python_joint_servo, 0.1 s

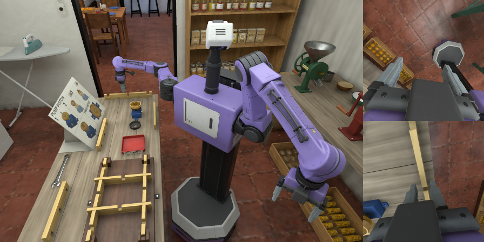R joints 96 133 86 63 -59 -108 8, -18 -803 83, 0 0 -100, -69 -73 0, 32. L joints 168 -14 -55 116 43 -82 -37, 313 476 299, 0 0 -100, 0 -100 0, 94. Torso joints 705. Base. Camera 794 446 898, -60 -51 -62, -64 77 0
right.servo_j([1.672, 2.322, 1.508, 1.099, -1.038, -1.881, 0.140])
right.gripper.move(0.032)
left.servo_j([2.934, -0.245, -0.952, 2.022, 0.746, -1.438, -0.645])
left.gripper.move(0.094)
torso.move(0.705)
base.move(0.000, 0.000, 0.000)

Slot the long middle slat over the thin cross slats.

right.servo_j([1.701, 2.317, 1.464, 1.088, -1.064, -1.839, 0.117])
left.servo_j([2.934, -0.246, -0.951, 2.023, 0.746, -1.439, -0.645])
